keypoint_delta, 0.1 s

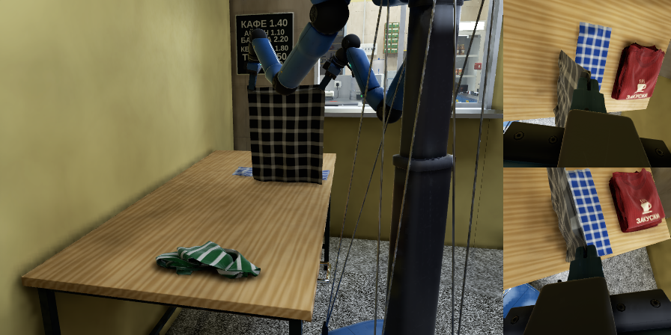R 309 98 1827, -42 77 48, 32 -37 87, 3. L 0 97 1903, -14 92 36, 26 -32 91, 2. Base. Camera 1359, 0 25 97, 100 2 0

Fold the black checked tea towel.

R493521478504505491501510484 L495525472495500495497497504 B500500500
